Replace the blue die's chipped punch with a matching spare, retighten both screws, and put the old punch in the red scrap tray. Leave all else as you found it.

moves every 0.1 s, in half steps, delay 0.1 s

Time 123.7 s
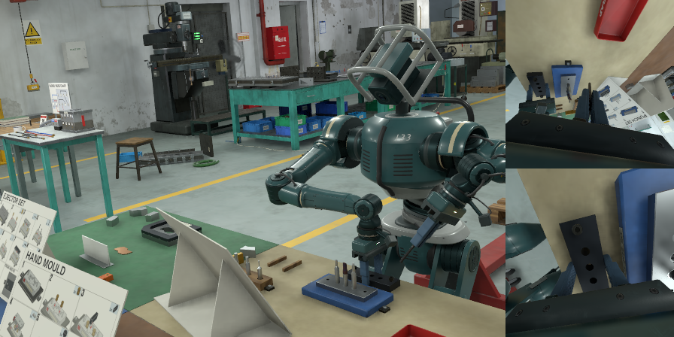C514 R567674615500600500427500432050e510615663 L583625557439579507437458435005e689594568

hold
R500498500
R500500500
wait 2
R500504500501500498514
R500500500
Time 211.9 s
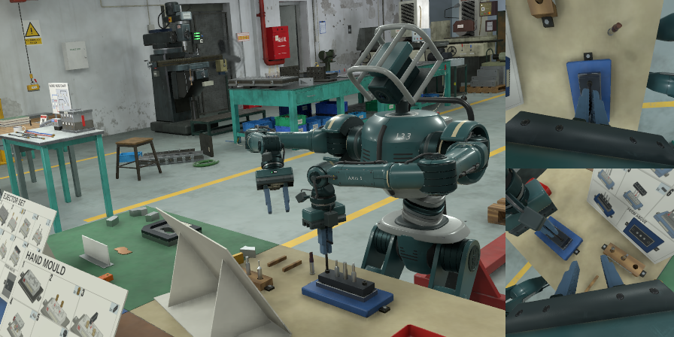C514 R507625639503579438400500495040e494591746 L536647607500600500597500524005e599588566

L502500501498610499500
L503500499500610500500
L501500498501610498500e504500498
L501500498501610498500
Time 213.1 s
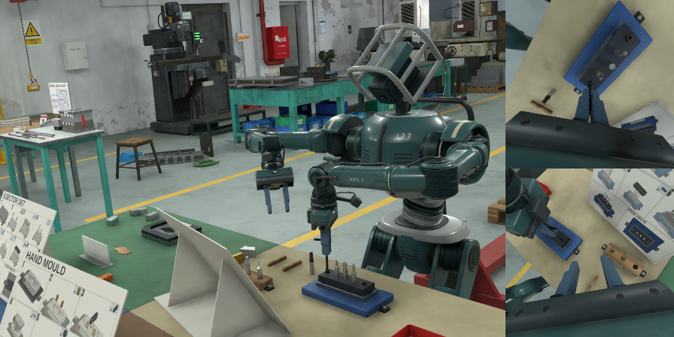C514 R507625639503579438400500495040e494591746 L537646606499600500463500407005e600589566

L500496500500410500500
L500500500500394500500
L500498500500392500500
L500500500500392500500
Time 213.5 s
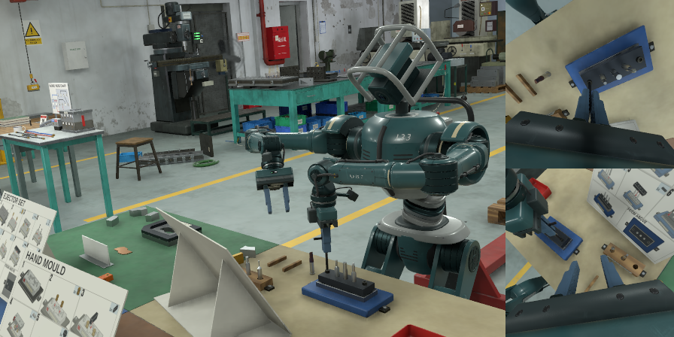C514 R507625639503579438400500495040e494591746 L537645606500600500527500404005e600588566

L497500501500392500500e500494500
L498500499500392500500
L500498500500390500500
L500500500500390500500e499492502
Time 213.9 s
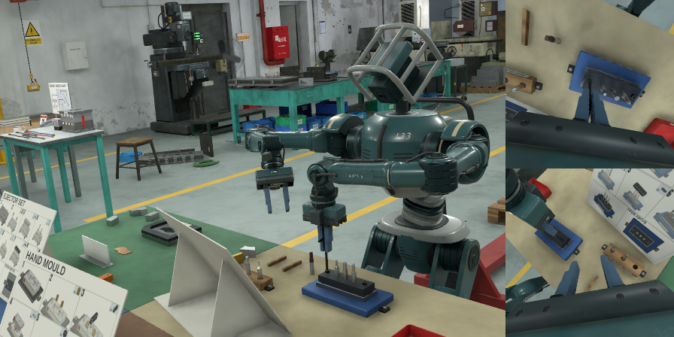C514 R507625639503579438400500495040e494591746 L536645606500600500588500452005e600588566

L500500500500392500500
L500500500500392500500
L500500500500390500500
L501500498500392500500e500496500
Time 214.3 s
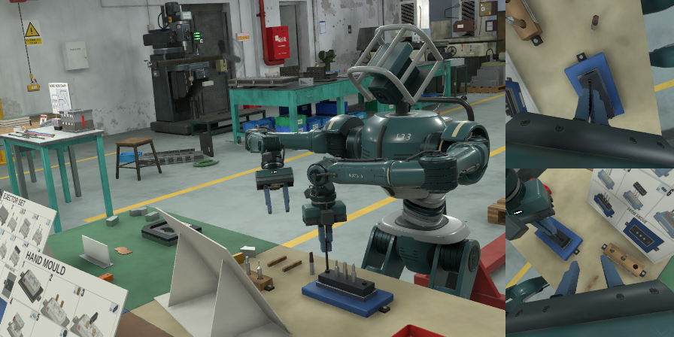C514 R507625639503579438400500495040e494591746 L536645606500600500595500531005e600587566

L500500500500392500500
L500500500500392500500e499488502
L500500500500390500500
L500498500500390500500
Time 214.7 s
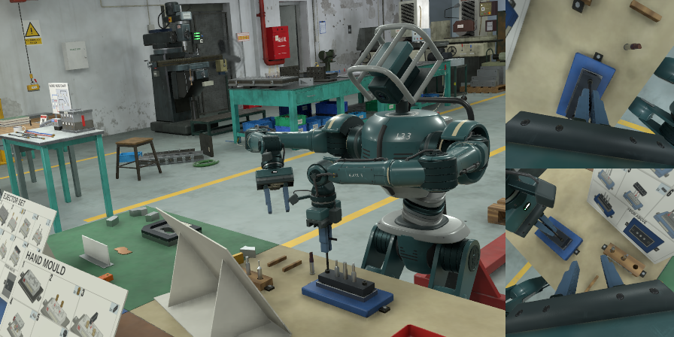C514 R507625639503579438400500495040e494591746 L536645606500600500543500590005e600585566

L500500500500390500500
L500500500500392500500e503492499
L500500500500392500500
L500500500500392500500
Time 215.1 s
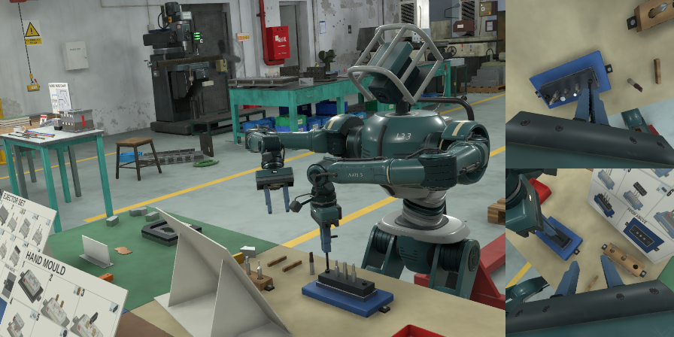C514 R507625639503579438400500495040e494591746 L536645606500600500464500593005e600584566

L500500500499390502500
L500500500499390502500e503490499
L500498500500392500500
L500498500502392501500
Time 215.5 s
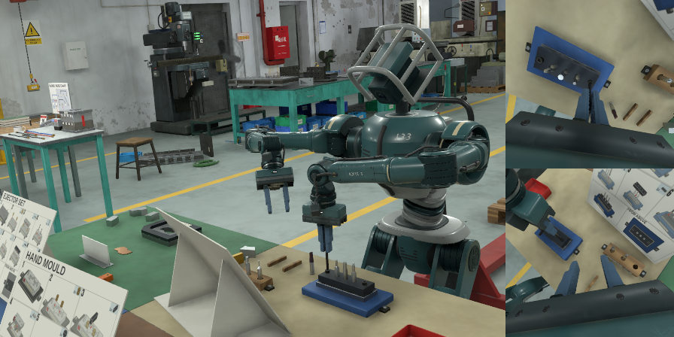C514 R507625639503579438400500495040e494591746 L536645606500600500408500538005e600583566

L500500500500398500500e503492499
L500502500500436500500
L500504500500476500500
L500508500
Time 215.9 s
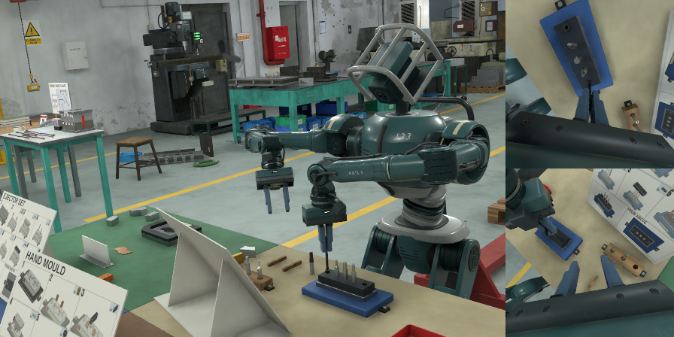C514 R507625639503579438400500495040e494591746 L536645606500600500402500482005e600582567

L500510500
L500508500
hold
hold
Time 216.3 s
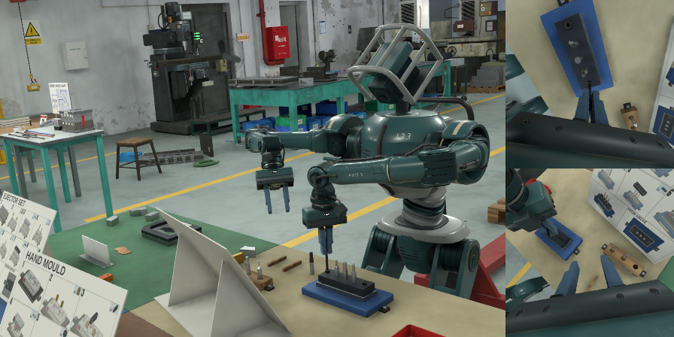C514 R507625639503579438400500495040e494591746 L536647606500600500402500480005e600583567

hold
hold
Le502518497
Le499532497
L500500500500516500500e499540497
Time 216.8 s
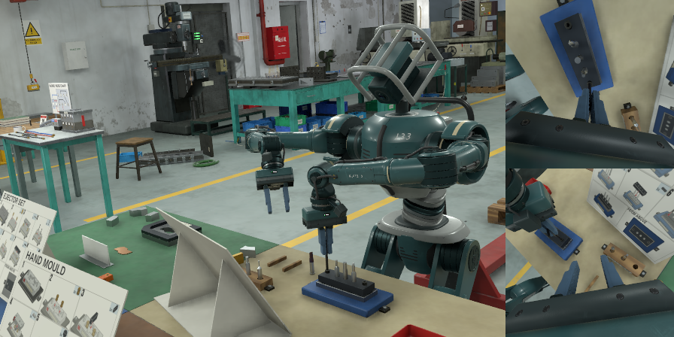C514 R507625639503579438400500495040e494591746 L536647606500600500402500481005e600586566

L500500500500556500500
L500500500500588500500
L499500502500602500500
L499500502500604500500
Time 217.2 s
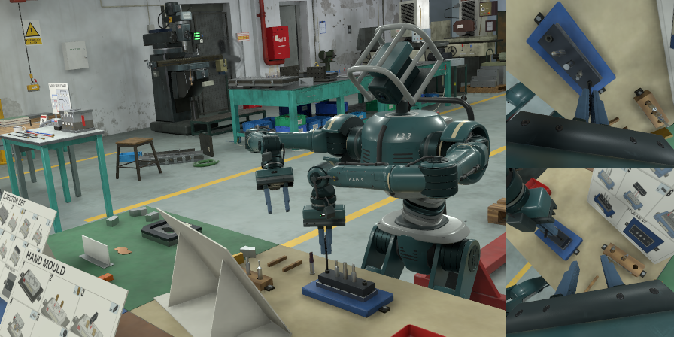C514 R507625639503579438400500495040e494591746 L536647606500600500406500535005e600590566

L499500502500604500500
L499500502501604498500
L499500502501604498500
L499500502500604500500e500498500
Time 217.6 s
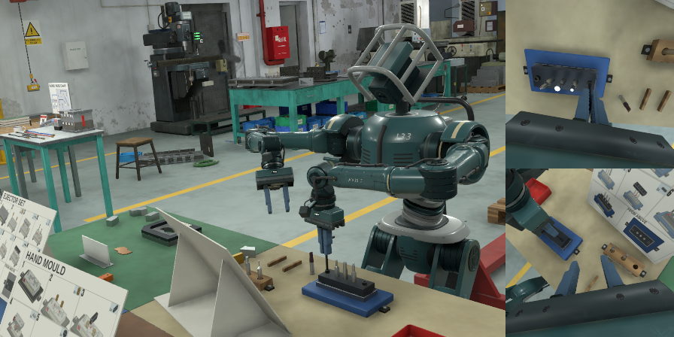C514 R507625639503579438400500495040e494591746 L536647606500600500458500591005e599592566

L501500503500604500500
L501500503500604500500
L502500501500604500500e499498502
L502500501501604498500
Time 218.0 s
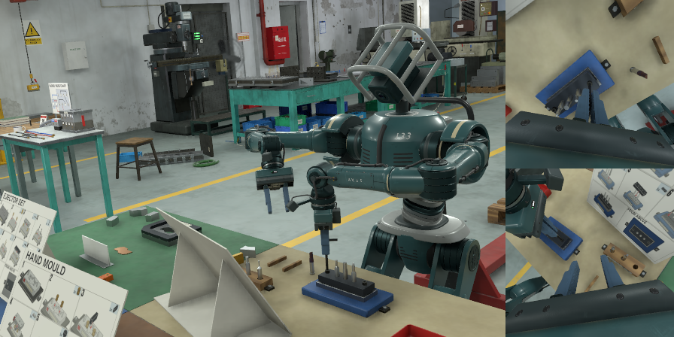C514 R507625639503579438400500495040e494591746 L536647607500600500533500594005e599591566

L502500501501604498500
L502500501500604500500
L502500501500604500500e499494502
L502500501501604498500
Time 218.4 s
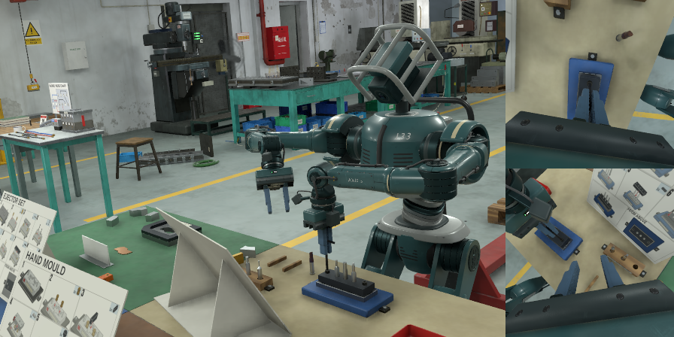C514 R507625639503579438400500495040e494591746 L536647607499600500590501544005e600591566

L502500501501604498500
L502500501500604500500
L502500501500604500500
L502500501500604500500e498500499
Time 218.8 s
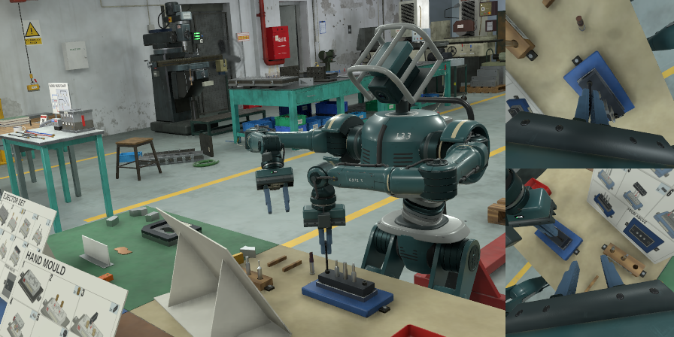C514 R507625639503579438400500495040e494591746 L536647607500600500595500469005e600592566

L500500500501604498500
L500500500501604498500
L501500498500604500500e501500498
L503500499500594500500
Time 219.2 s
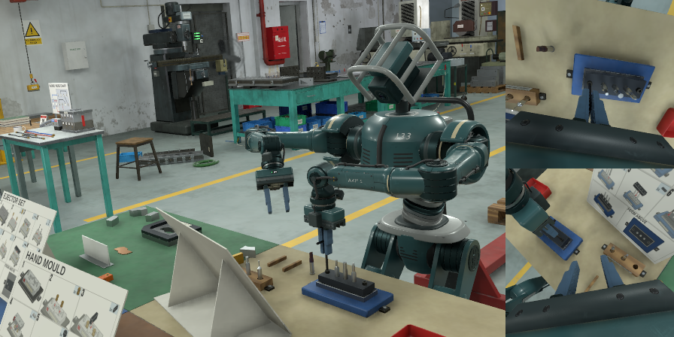C514 R507625639503579438400500495040e494591746 L536647607500600500546500411005e600592566

L500500500500568500500
L500500500501544498500
L500500500501536498500
L500500500500536500500
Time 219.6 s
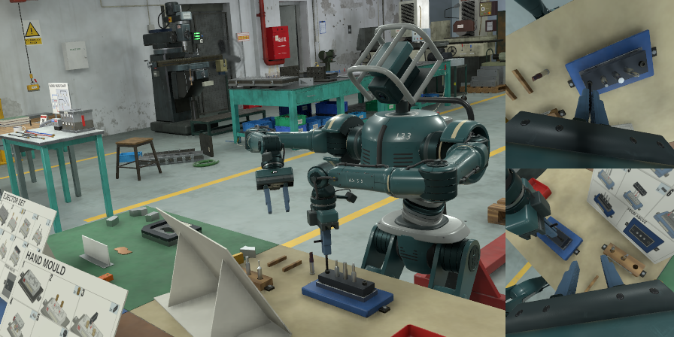C514 R507625639503579438400500495040e494591746 L536647606500600500508500400005e600592566

L500500500500536500500e501496498
L500500500500536500500
L500500500500536500500
L500500500500532500500
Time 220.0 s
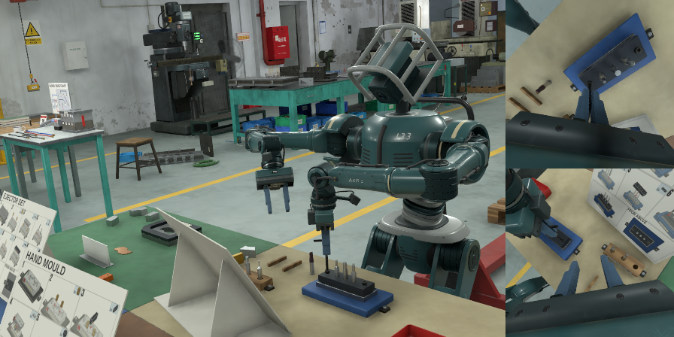C514 R507625639503579438400500495040e494591746 L536647606500600500482500402005e600592566

L500500500500524500500
L500500500500492500500
hold
hold
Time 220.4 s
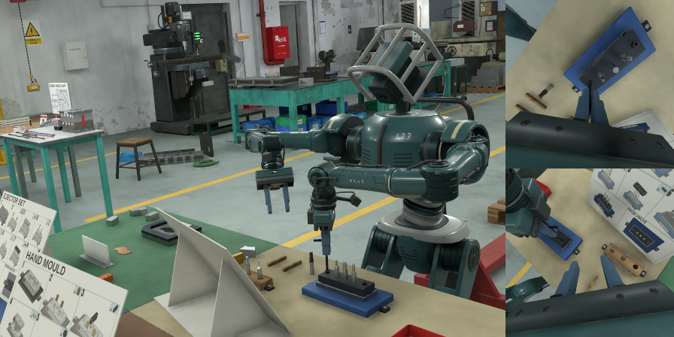C514 R507625639503579438400500495040e494591746 L536647606500600501480501402005e600592566

hold
hold
L500498500498492499500
L500496500498484499500
L500490500
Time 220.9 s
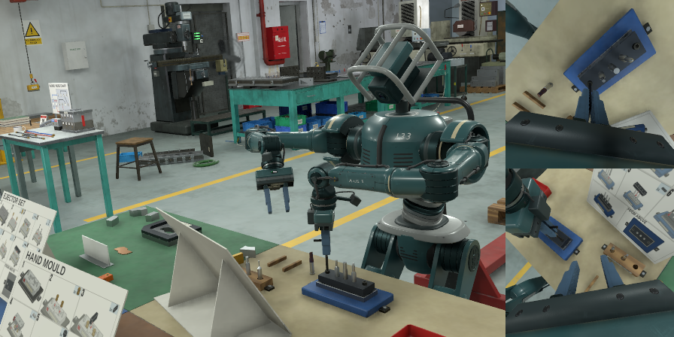C514 R507625639503579438400500495040e494591746 L536647606500600500484500401005e600592566

R500500500500502500500 L500484500500496500500
R502496497500510493500 L500478500
R503492490499520483500 L499476502500498500500
R505488484497536470500 L499478502502486501500
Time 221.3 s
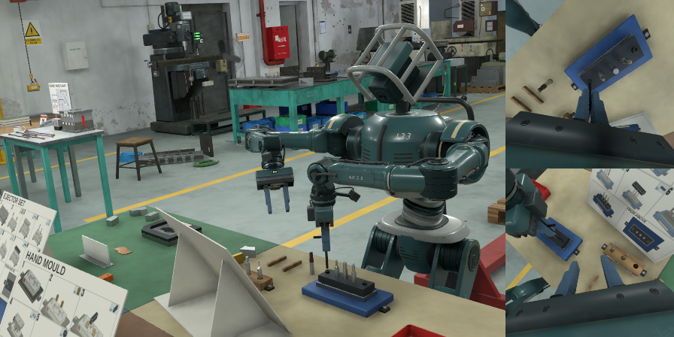C514 R507625639503579438400502498040e494591746 L536644606500600500488500401005e600591566

R506484478498550461500 L500482500502468501500
R508480475497558454500 L500480500503442502500e508490495
R509478473498564450500 L499476502507418504500e510482495
R508478475496566449500 L497470501509406505500
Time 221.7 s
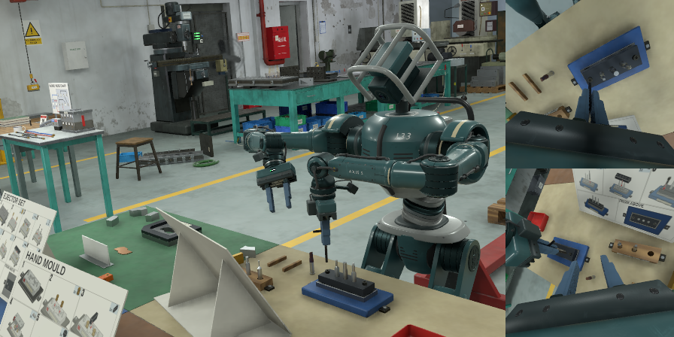C514 R508621633502576435413533536040e492590741 L536638607498600502520502402005e601587565

R508480475496564449497e492492479 L497468501507400504500
R509482473496564449497 L495468501508398502500
R507486474496564449500 L495470501510398503500
R505490475496564449500 L492472498511398504500
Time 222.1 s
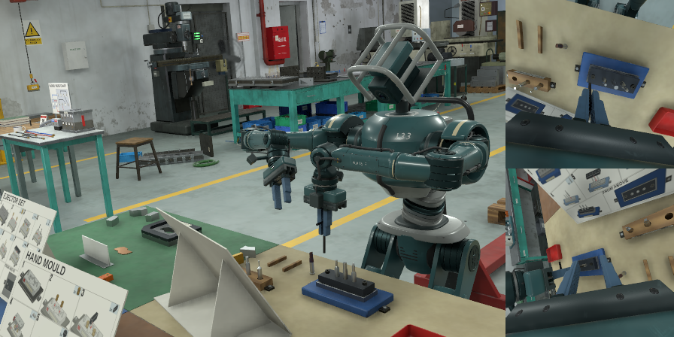C514 R510617628499574432457561567037e490589735 L536632607493600505581508441005e603584564

R504494474497564447500 L489474498513400505500
R504500474497564447500 L484478500516400508500e509488496
R501504475495562446500 L480482498518400509500e509488496
R500510477495562446500 L476484497523400509500e509492496
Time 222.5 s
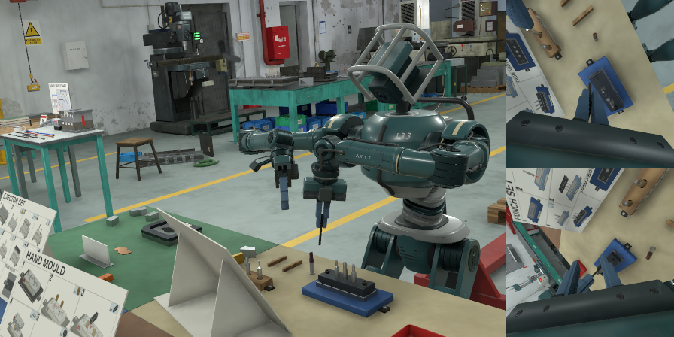C514 R511616622495572431516568571037e489590729 L533627607484598507598515513005e605582563

R500516477495560446500 L470486496526400511500
R500520477494558448500 L465490496529402510500
R499518478494554452500 L465492496533406511500
R500514484496538465500e501560475 L469494498533416508500
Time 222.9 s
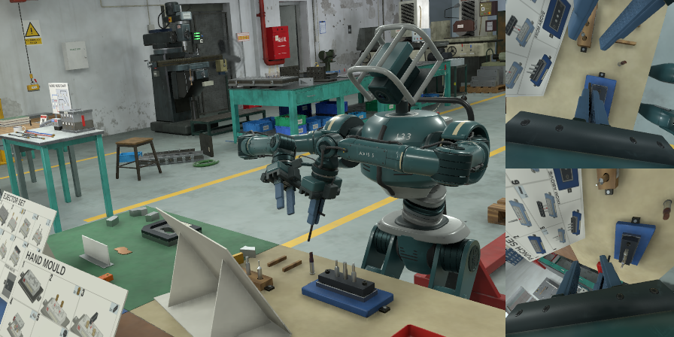C514 R511619618494572430564557553037e488593725 L527624606472596509569513571005e606582563

R502510489498522480500e508602467 L472492497533424508500
R498508496498516487500e515606472 L472492497533428508500
R496504500e512560484 L473494495534424509500
L473492495533428508500
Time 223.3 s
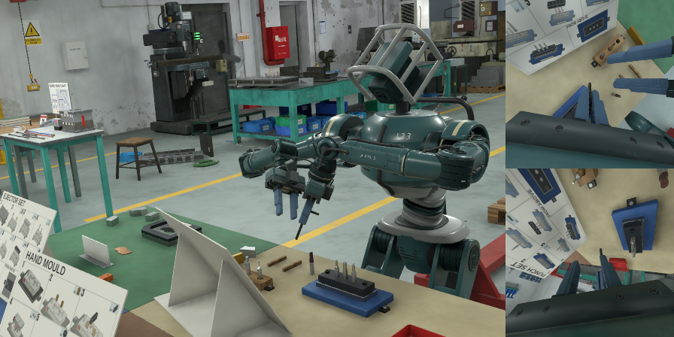C514 R511621615493571430583543535037e490612718 L520622605459590512509491599005e607585562

R500500500500500500500 L479494497526444507500
L487496499519466504500
L496500500509484501500
L498500499502496501500
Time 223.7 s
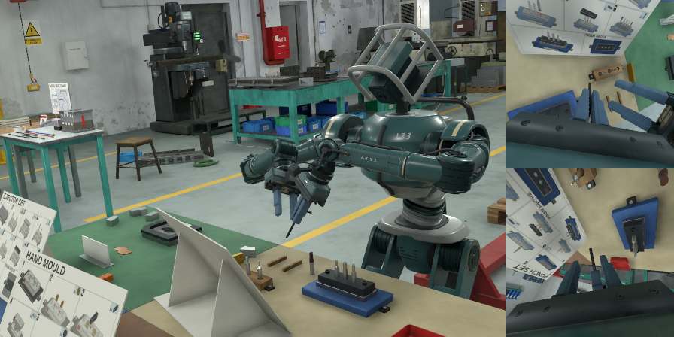C514 R511621615493571430584543535037e490612718 L516621605451586511475474593005e607586562

hold
hold
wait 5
R498500499
hold
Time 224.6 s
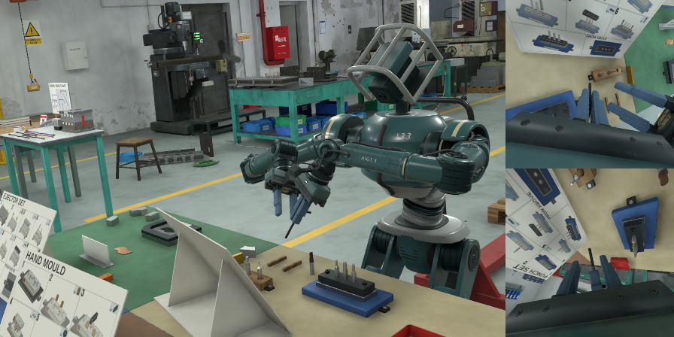C514 R511621615493571430583543535037e490612718 L516621604451586511475474593005e607586562

hold
R500500500
hold
R500500500500500500497
R499504497
R501508491500500500494
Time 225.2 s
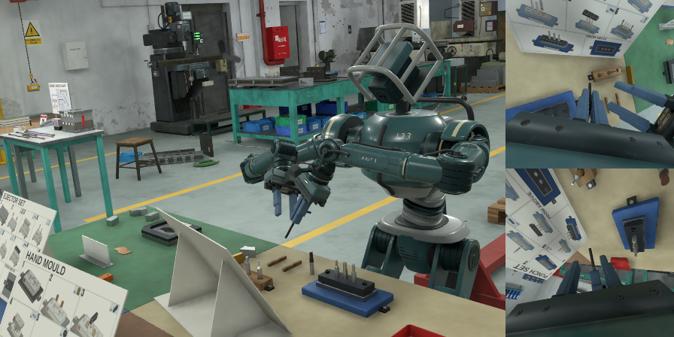C514 R510621615493571430583543535034e490612718 L516621604451586511475474593005e607586562

R503514483
R502520478499500502496
R501522475
R500522477
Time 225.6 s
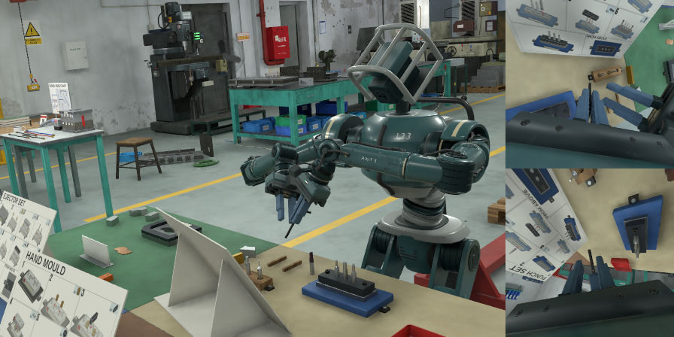C514 R510625611492571430583543534024e491615715 L516621604451586511475474593005e607586562

R500520477
R498518480
R499514486
R500510493
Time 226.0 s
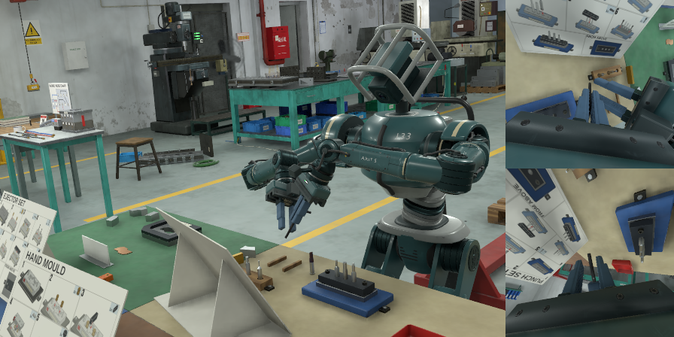C514 R510629607492571430583544534024e491617712 L516621604451586511475474593005e607586562

R500504496
hold
R500500500
hold
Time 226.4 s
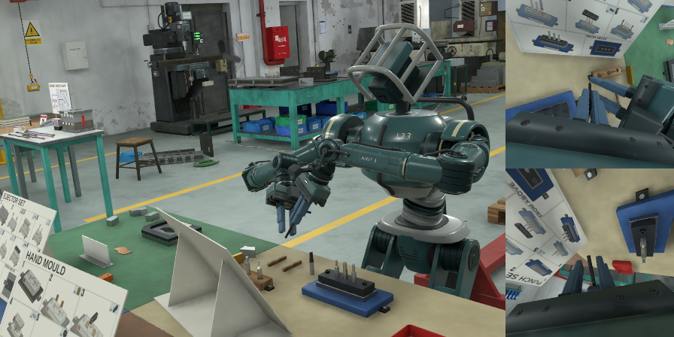C514 R510630606492571430583543534024e491617711 L516621604451586511475474593005e607586562

R500500500499500502476
hold
hold
hold
hold
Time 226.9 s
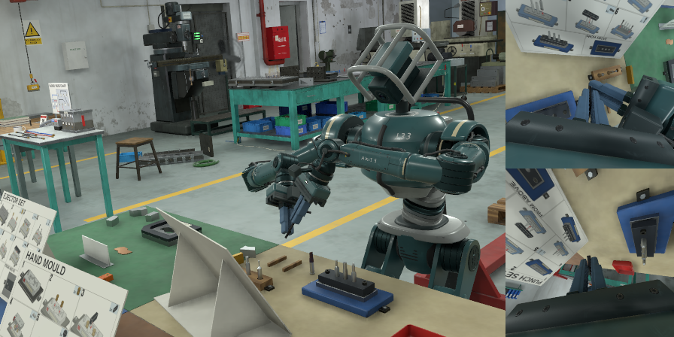C514 R510630606492570429583544534006e491617711 L516621604451586511475474593005e607586562

hold
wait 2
L500500500500500500519
hold
hold
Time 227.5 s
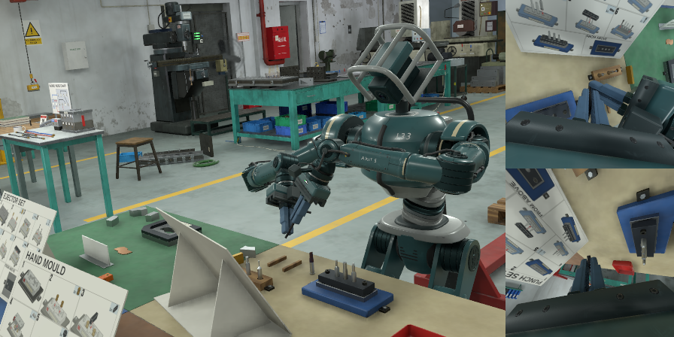C514 R510630606492570429583544534005e491617711 L516621604451586511475474593015e607586562

hold
hold
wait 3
R493508503 L505490499
R487516506502496504500 L513478498500498500500
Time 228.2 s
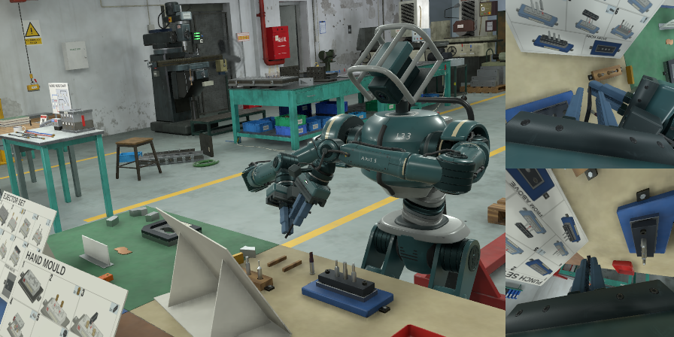C514 R510630606492570429583544534005e492617712 L516621604451586511475474593024e608586561

R477520514505486515500 L524464498503496499500e521476492
R472518523510476527500 L532458501508490498500
R468506530514464539500 L537470508518478497500
R467496536517456550500 L537492520530464497500
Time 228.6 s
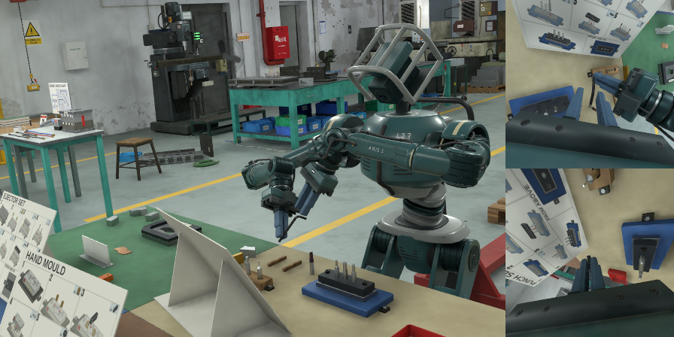C514 R504633610490573433566555551005e491615717 L523613605450586513466468588024e612582560

R466490540519450554500 L532518528540452496500
R468488541521448555500 L528538535545444495500
R466488540524448554500e493460526 L527548540549440492500
R466488540524448554500 L526550542552440491500
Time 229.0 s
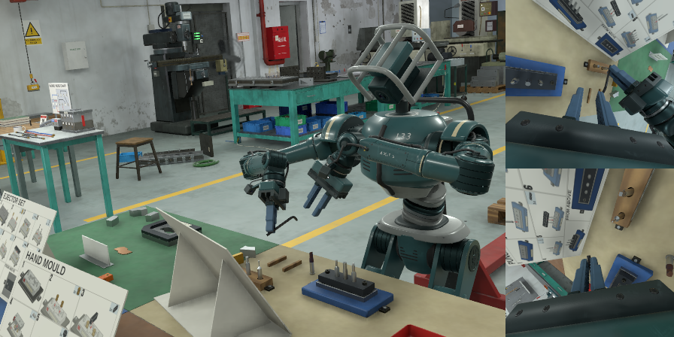C514 R497631619483578440517562576005e489607723 L529620612447583519436446554024e617589557

R466488540526446553500 L526552542554440492500
R466488540530446551500 L526552542553440490500
R466488540533448550500 L526550542555440486500e518546497
R465486539533448550500 L525550540555442486500
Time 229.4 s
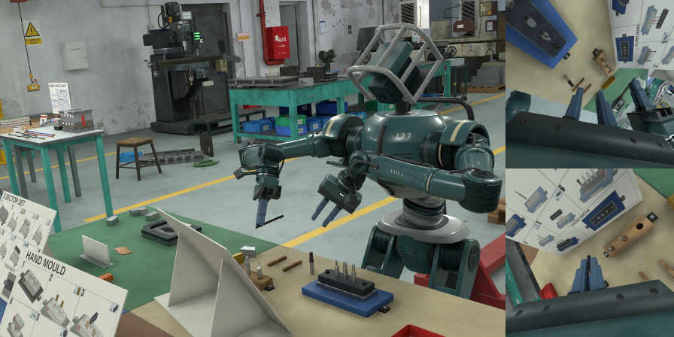C514 R490629628474582449464540584005e489601727 L534631621443578527419441498024e621599556

R467486539532450547500 L525550540556442485500
R470488534530456544500 L521548538555446486500
R479492523521470531500 L512540531544456489500e514574515
R490496513511484516500 L505530522532468489500e509590528
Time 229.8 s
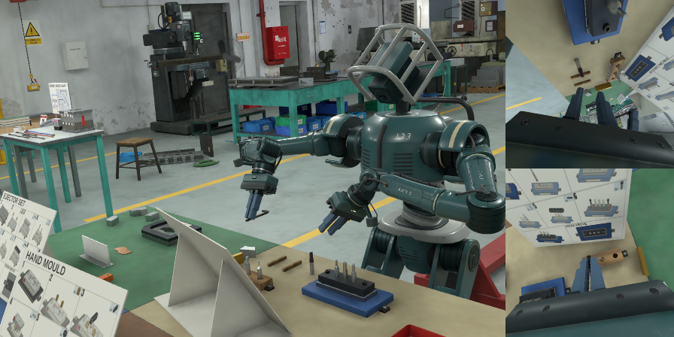C514 R484626635463582457432507573005e489597730 L539641628438572532425459447024e625614558

R493498508507490509500 L501524517525474489500e509624552
R494498506505492508500 L500524516524474491500e512644577
R498498503504494505500 L494530517528470489500e512652608
L487536518532464486500e510648639
